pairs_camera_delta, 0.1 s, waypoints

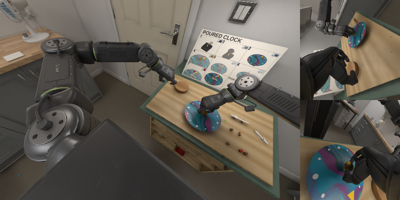R 271 64 506, -3 58 81, -99 8 -9, 12, tips 15 22 91, 15 55 92, 5 38 53, -8 36 47, -18 35 43. L 96 -93 547, 19 35 92, -89 -32 31, 18, tips 14 -18 90, 14 -61 91, 5 -37 62, -8 -34 55, -18 -33 50. Base. Camera 506, 0 -59 -80

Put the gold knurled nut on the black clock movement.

R: position x=+0 y=+8 z=+12 grip=-12 thumb thumb_x=+0 thumb_y=+5 thumb_z=-2 index index_x=+1 index_y=-8 index_z=-4 middle middle_x=+0 middle_y=+0 middle_z=+0 ring ring_x=+0 ring_y=+0 ring_z=+0 little little_x=+0 little_y=+0 little_z=+0 | L: position x=+1 y=+0 z=+0 rotation rx=-0.4 ry=-0.1 rz=-0.2 grip=-1 thumb thumb_x=+0 thumb_y=+0 thumb_z=+0 index index_x=+0 index_y=+0 index_z=+0 middle middle_x=+0 middle_y=+0 middle_z=+0 ring ring_x=+0 ring_y=+1 ring_z=+0 little little_x=+1 little_y=+0 little_z=+0 | base forward=+0 left=+0 turn_left=+0.0
